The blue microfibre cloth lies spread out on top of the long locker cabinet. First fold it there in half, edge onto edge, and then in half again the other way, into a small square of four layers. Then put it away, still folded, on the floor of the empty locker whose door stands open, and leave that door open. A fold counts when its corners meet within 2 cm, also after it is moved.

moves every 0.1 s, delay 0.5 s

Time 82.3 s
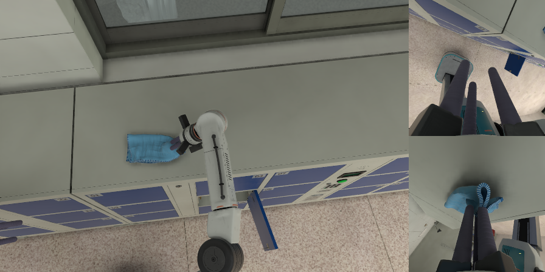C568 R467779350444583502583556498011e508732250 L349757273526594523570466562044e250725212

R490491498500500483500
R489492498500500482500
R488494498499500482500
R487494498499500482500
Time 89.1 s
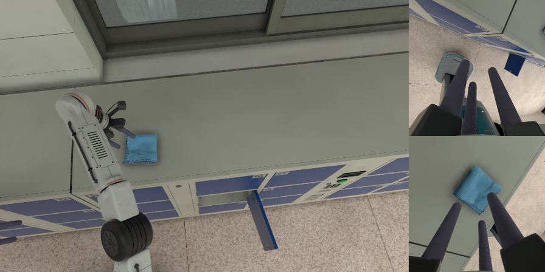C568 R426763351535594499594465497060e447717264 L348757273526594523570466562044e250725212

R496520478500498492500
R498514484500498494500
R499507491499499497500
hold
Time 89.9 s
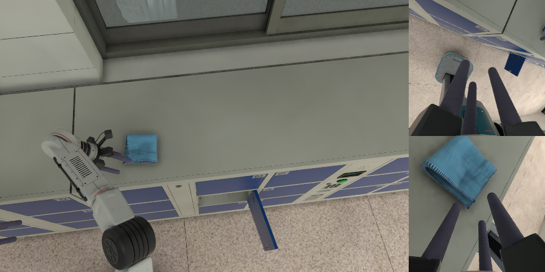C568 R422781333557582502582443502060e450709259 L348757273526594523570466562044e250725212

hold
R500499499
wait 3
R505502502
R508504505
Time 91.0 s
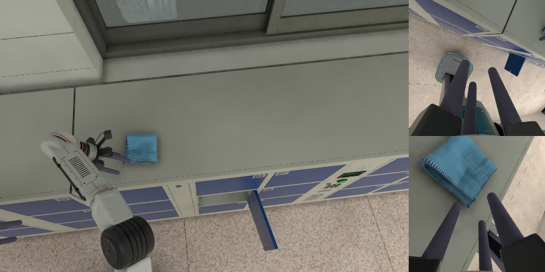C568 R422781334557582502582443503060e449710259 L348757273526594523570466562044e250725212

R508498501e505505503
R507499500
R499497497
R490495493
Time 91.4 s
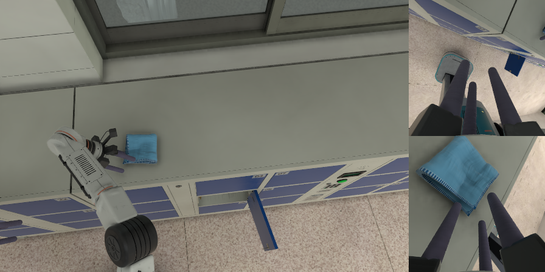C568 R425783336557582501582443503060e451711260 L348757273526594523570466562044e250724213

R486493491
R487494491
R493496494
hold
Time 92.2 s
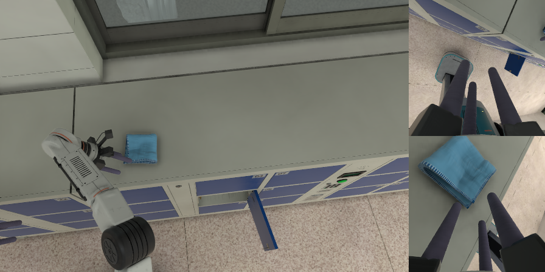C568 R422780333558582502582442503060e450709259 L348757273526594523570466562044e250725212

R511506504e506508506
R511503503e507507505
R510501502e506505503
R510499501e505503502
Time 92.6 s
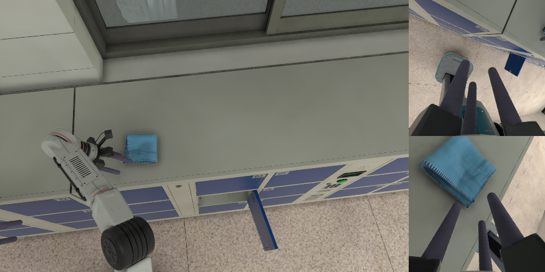C568 R422780334557582502582443503060e449709259 L348757273526594523570466562044e250725213

R509499501e504503502
R509499501
hold
R503499499
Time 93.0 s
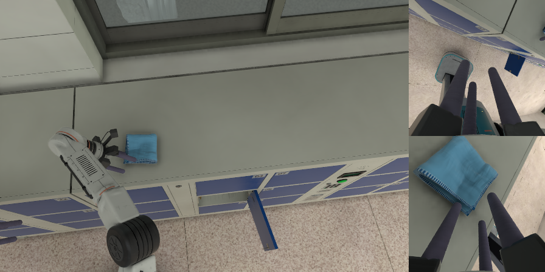C568 R426783336557582501582443503060e452711260 L348757273526594523570466562044e250725212

hold
hold
R495495497
R488492495
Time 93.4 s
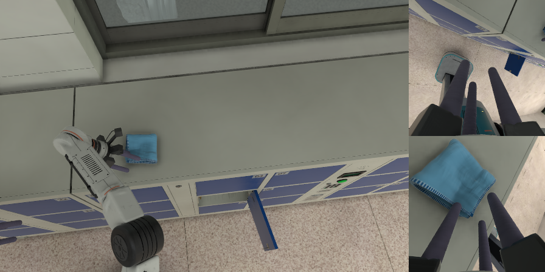C568 R430783336557582501582443503060e455711261 L348757273526594523570466562044e250725212

R486491493
R487491494
R493494496
hold
hold
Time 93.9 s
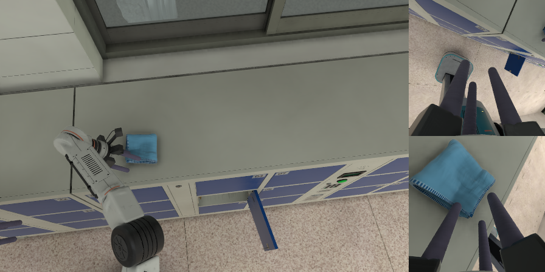C568 R429782336557582501582443503060e454711260 L348757273526594523570466562044e250725212

hold
hold
R505492502500500506500e512502502
R510485505500500512503e525501501
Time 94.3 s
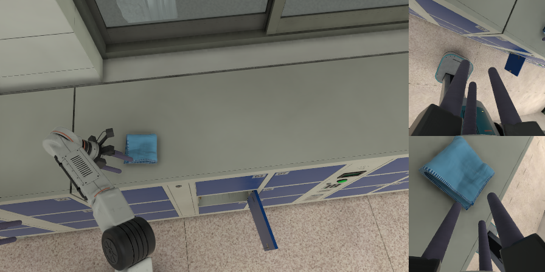C568 R423779334558582502582442503060e450709259 L348757273526594523570466562044e250725212

R514483507500501515500e531502500
R513484508500501517500
R511489507500500518500
R510494506500500517500
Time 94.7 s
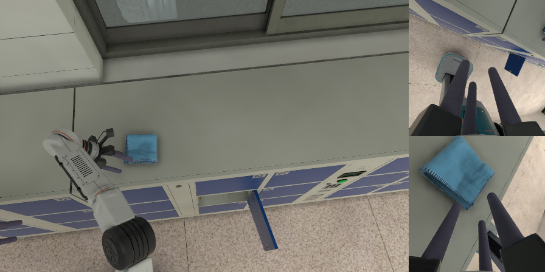C568 R424779334557582501582443503060e450709259 L348757273526594523570466562044e250725213

R509497506500500517500
R509498506500500518500
R509498505500501518500e529516501
R509499505499501518503e527518501
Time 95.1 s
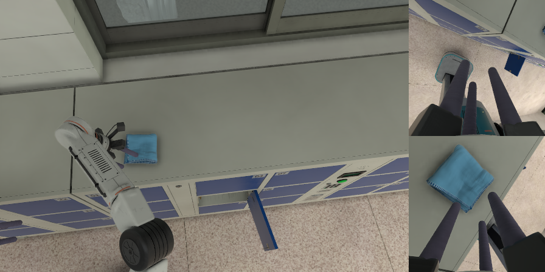C568 R428773338539592501592461502063e463709258 L349757273526594523570466562044e250724213

R508499505499500518500e525518500
R508499505500500518500e524518500
R508498505500501517500e522518499
R509497505500501517500
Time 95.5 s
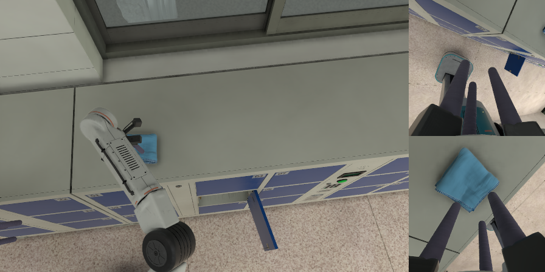C568 R432771341513599501599487502063e477712257 L348757273526594523570466562044e250725212

R509497506500500518500
R509498505500500518500
R508497505500501518500
R508496506500501518503
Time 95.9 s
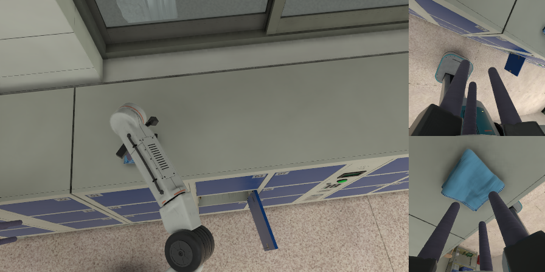C568 R435771344485599500599515502066e489719256 L348757273526594523570466562044e250725212

R509497505500500517500
R508497504500500515500
R505497502500500509500
hold
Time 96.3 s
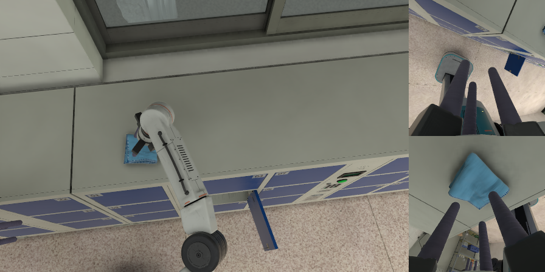C568 R439770347460592500592540501066e498727255 L348757273526594523570466562044e250725212

hold
hold
hold
hold
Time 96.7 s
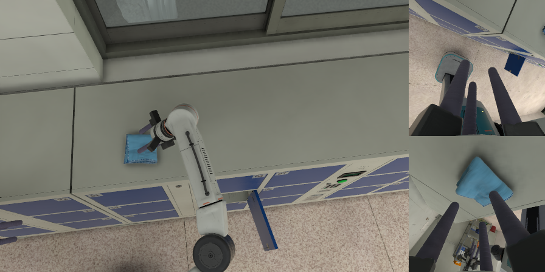C568 R443769350438578500578562500069e504734254 L349757273526594523570466562044e250725212

hold
hold
R498500499
hold
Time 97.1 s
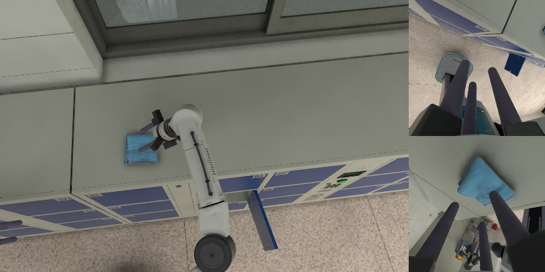C568 R443769350436577500577564500069e505735254 L349757273526594523570466562044e250725212

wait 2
R499507498e500508503
R498516498500499500500
R497523499500498500500
R497526499500498500500
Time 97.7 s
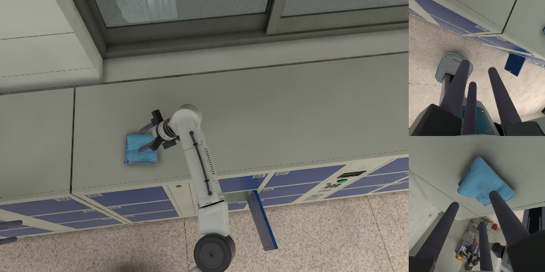C568 R442769350436577500577564500069e504735255 L348757273526594523570466562044e250725212

R497523498
R498517498
R498513498
R499511499500500500487
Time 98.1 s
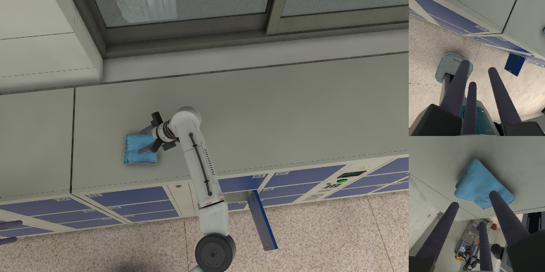C568 R442774350436577499577564501069e505737255 L348757273526594523570466562044e250725212

R500509499
R500509499500499500475
R501508500
R503506499499500500488
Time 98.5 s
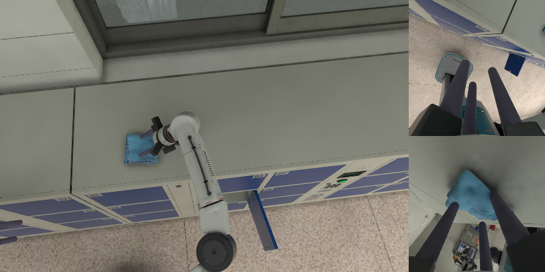C568 R440783350436577498577564502069e506741255 L349757273526594523570466562044e250725212

R503508499
R503507499500500499487
R504508499
R504507499500500499490
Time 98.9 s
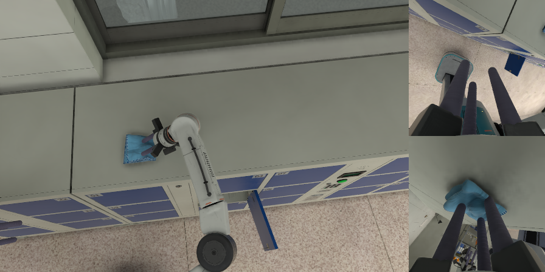C568 R440785350436576498576565503043e506742256 L348757273526594523570466562044e250725212

R504508499500500499490
R504508499499500499491
R504508499499500499491
R503508499500500499492
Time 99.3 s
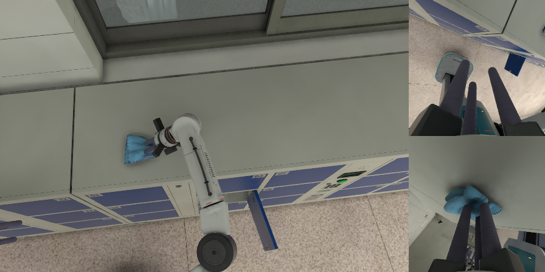C568 R441786350435576498576565503021e506742256 L348757273526594523570466562044e250725212

R503507499500500499492e500506502
R503504499499500498492e498505503
R503496499
R501486499
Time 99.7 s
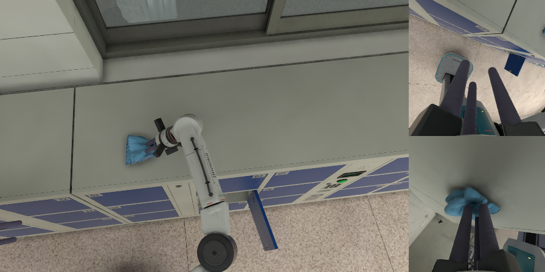C568 R442786350435576498576565502016e507743255 L348757273526594523570466562044e250725212

R500474498
R498465498
R498463497
R498465498
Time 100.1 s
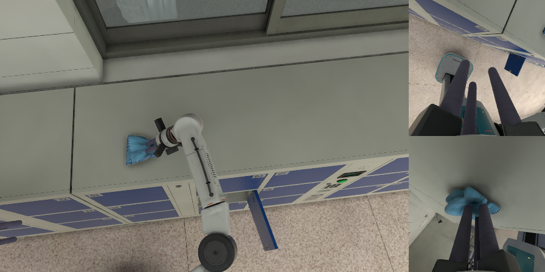C568 R442786350435576498576565503016e507744256 L348757273526594523570466562044e250725213

R499471499
R499477499e491496504
R500487499e494500504
hold
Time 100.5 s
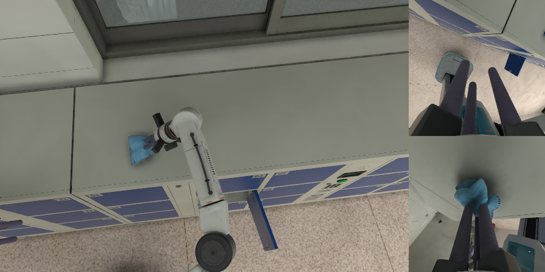C568 R442774350436577498577564502016e505739256 L349757273526594523570466562044e250725212

hold
hold
hold
hold
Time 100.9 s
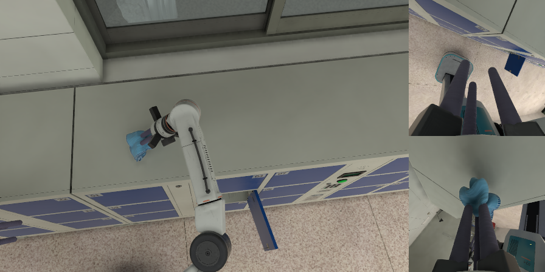C568 R442763350436577498577564502016e502733256 L348757273526594523570466562044e250725212

hold
hold
hold
hold
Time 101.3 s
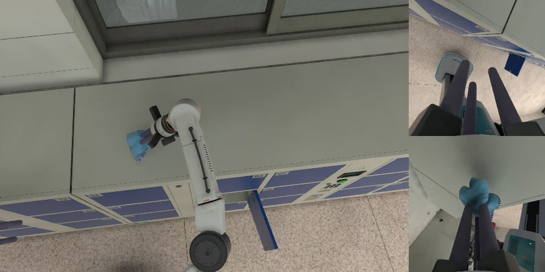C568 R442763350436577498577564502016e501733256 L348757273526594523570466562044e250725212

hold
hold
hold
hold
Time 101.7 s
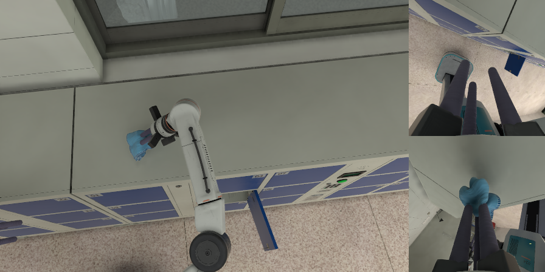C568 R442763350436577498577564502016e501733256 L348757273526594523570466562044e250725212

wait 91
R508499492500505500500
R517499484500510500500
R526498477500513500500
R530499473499515499500
R531499472498517498500
R531500472498517498500e532504460
R532500472499517499500e530508460
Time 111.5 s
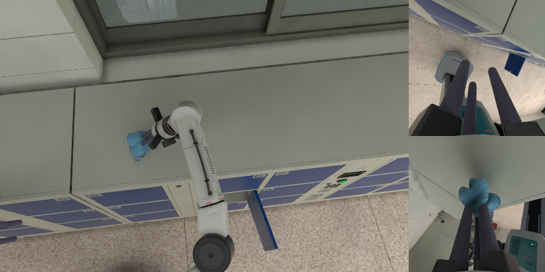C568 R444763348437577501577563498016e504733254 L348757273526594522570466562044e250725212

R532500472499517499500e526508461
R532499472499517498500e523509461
R532499472498517498500
R532500471498517498500
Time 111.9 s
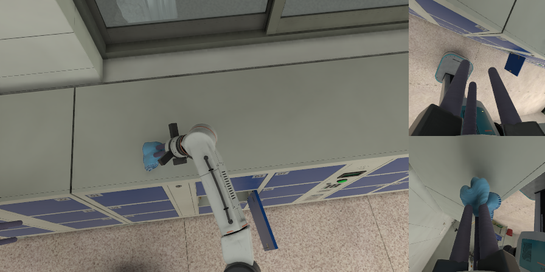C568 R457763337440578515576562479015e521732237 L349757273526594523570466562044e250725212

R532500471499517498500
R533499471499517498500
R533499472498517498500
R532500472498517498500
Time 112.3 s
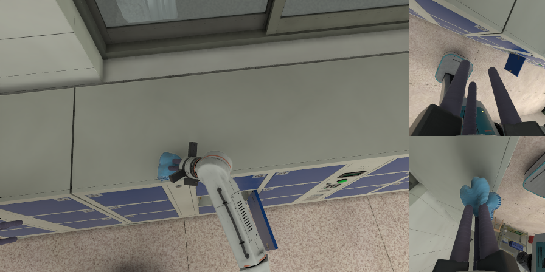C568 R471763325447580529569560459015e534736218 L349757273526594523570466562044e250725212

R532500471498517498500
R534503471498517498500
R535508472499517498500
R533520477499515498500
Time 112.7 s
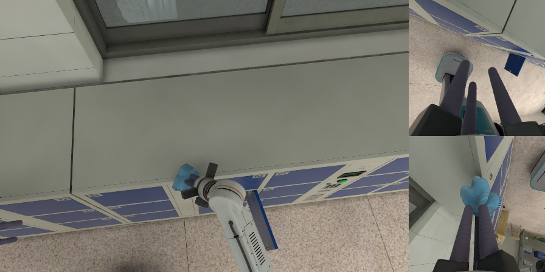C568 R486763312458581541557558442015e541744200 L349757273526594523570466562044e250725213

R529532484499511499500
R522541492500506500500
R516546499
R513547502501501499500
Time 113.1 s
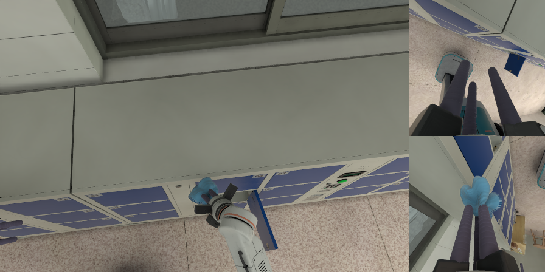C568 R501765300471583548541556428015e545755187 L349757273526594523570466562044e250725213

R512547502
R512547502502501500500
R512546503
R512546503
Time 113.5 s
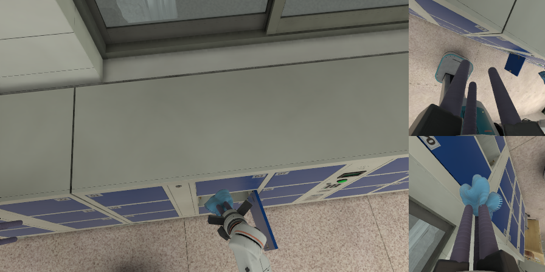C568 R513781294478583551531556423015e544770176 L349757273526594523570466562044e250725213

R512545502501501500500
R510537501502501501500
R506525501
R503512500
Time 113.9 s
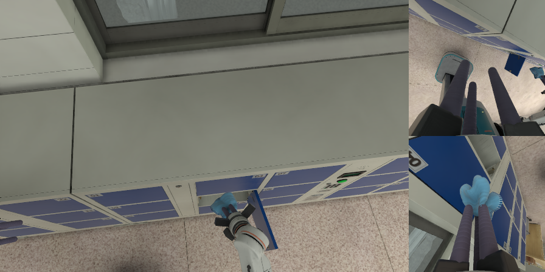C568 R518802296479582553531557424015e543779170 L349757273526594523570466562044e250725213

hold
hold
hold
R499499499
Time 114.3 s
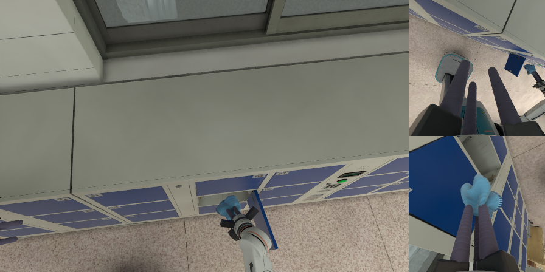C568 R523821297478581554530559425015e541783166 L349757273525594523570466562044e250725213

hold
R499498500
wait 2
R499499499
hold
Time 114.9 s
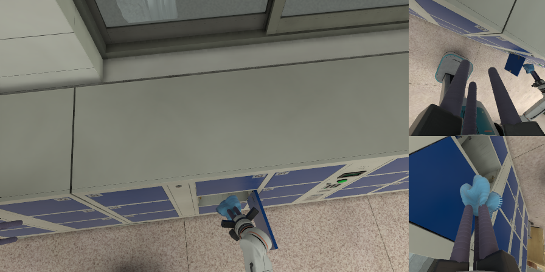C568 R524823297478581554530559425015e541784165 L349757273525594523570466562044e250725213

hold
R499500499 L499501499
R499504499e501504501 L499505499e500506501
R500508499e501508501 L499508499e500510501
R500510499e500512501 L499511499e500513500
R499512499e500514501 L499513499e500514500
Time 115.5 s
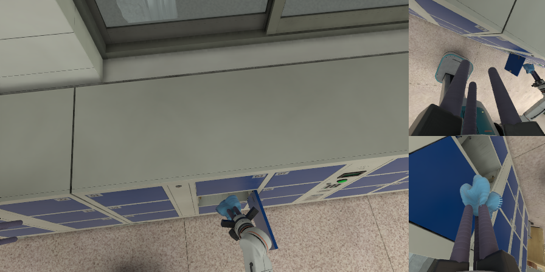C568 R524823297478581554530559425015e541784165 L349757273525594523570466562044e250725213

R499516499e500517501 L499517499e500518500
R500519500e500519501 L499520499e500520500
R500522500e500520501 L499523499e500522500
R499525499e500521500 L499525499e499523501
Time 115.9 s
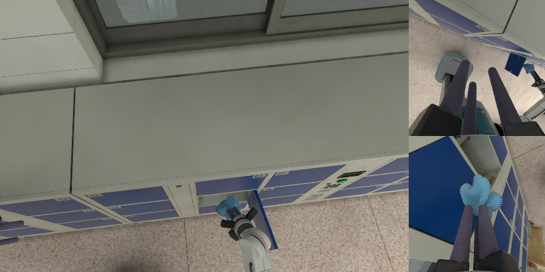C568 R524825297478581554530559425015e541786165 L349760273526594522570466562044e250727213

R499523499e500521500 L499524499e499522501
R499518499e500520501 L499520499e500520500
R500518499e500520501 L499519499e500520500
R500520499e500520501 L499520499e500520501
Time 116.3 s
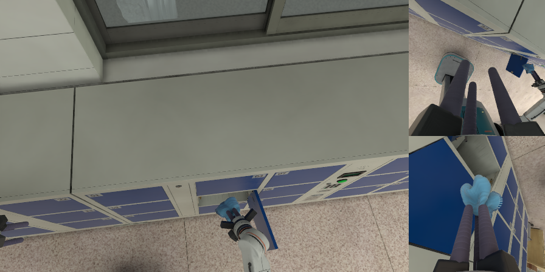C568 R524833297478581554530559425015e541793165 L349768273526594523570466562044e250735213

R500518500e500518501 L500519499e500519501
R499516499e501518501 L500517499e501518500
R499519499e500520501 L499520499e500521500
R500519499e500521501 L499520499e500522500
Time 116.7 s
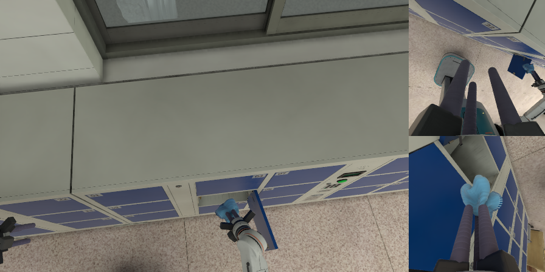C568 R524843297478581554530559425015e541803165 L349778273526594523570466562044e250745213

R500519500e500521501 L499520499e500521500
R499520499e500520501 L499521499e500521500
R499520499e500520501 L499520499e500521500
R500520499e500521501 L499520499e500521501
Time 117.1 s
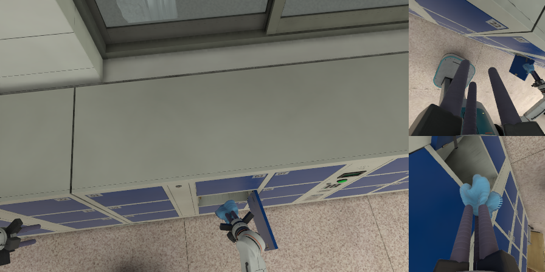C568 R524852297478581554530559425015e541812165 L349787273526594523570466562044e250753213

R500519500e500520501 L499520499e500521501
R500518500e500519501 L499519499e500520500
R499517499e500519501 L499518499e500519500
R499518499e500519500 L500518499e500519500
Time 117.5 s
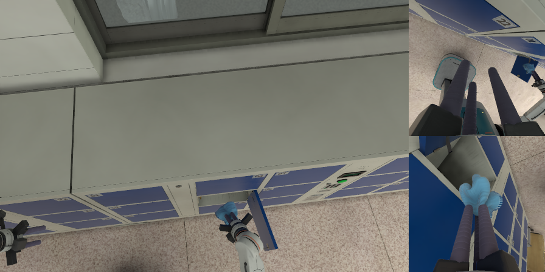C568 R524862297478581554530559425015e541821165 L349797273526594523570466562044e250763213

R500520499e500520501 L500520499e500520500
R500521499e500521501 L499522499e500522500
R500519500e500521501 L499520499e500522500
R499520500e500521501 L499521499e500522501
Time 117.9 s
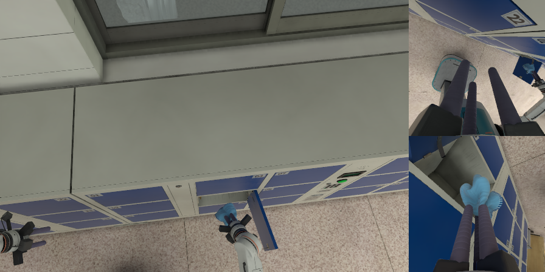C568 R524871297478581554530559425015e541830165 L349806273526594523570466562044e250772213

R499520499e500520501 L499521499e500521501
R500519499e500520500 L499520499e500520500
R500519499e500520500 L499520499e500520500
R500518499e500519501 L500518499e500519500
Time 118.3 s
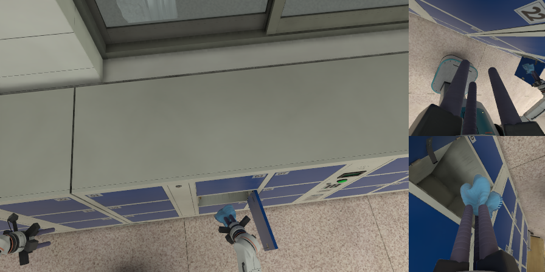C568 R524880297478581554530559425015e541840165 L349815273526594523570466562044e250781213

R499517500e500519501 L500518499e501519501
R499519500e500520501 L499520499e500520500
R500519499e500520501 L499520500e500520500
R500519499e500520500 L499520500e500521501
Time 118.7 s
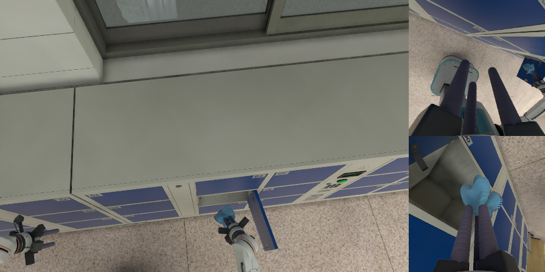C568 R524890297478581554530559425015e541849165 L349824273525594523570466562044e250791213

R500519499e500519501 L499519499e500521501
R499519500e500519501 L499519499e500520500
R500518500e500520501 L500519499e500519500
R500518500e500519501 L500519499e500519500
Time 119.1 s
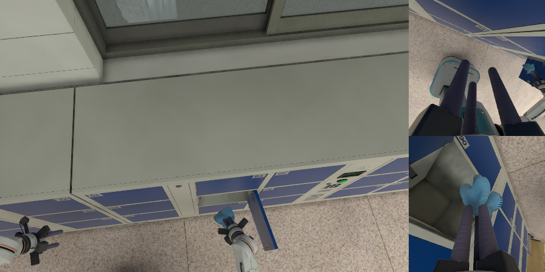C568 R524899297478581554530559425015e541858165 L349833273525594523570466562044e250800213

R500517499e500519500 L499518499e500519500
R499514499e500519501 L499515499e501518500
R499511499e501518501 L500512499e501516500
R500509500e501512501 L500509499e500512500
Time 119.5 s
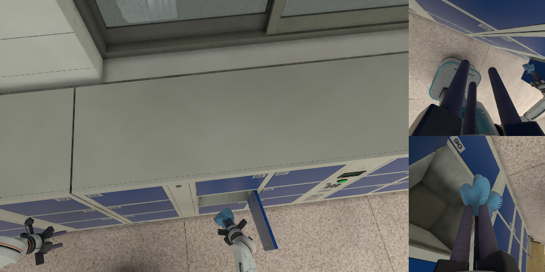C568 R524908297478581554530559425015e541867165 L349842273526594523570466562044e250809213

R500506500e500506501 L499505500e500507500
L499502500
hold
hold
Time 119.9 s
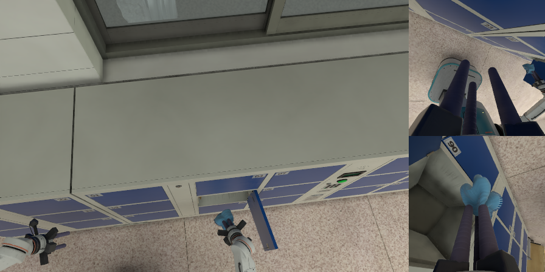C568 R524915297478581554530559425015e541876165 L349850273525594523570466562044e250817213

hold
hold
hold
hold
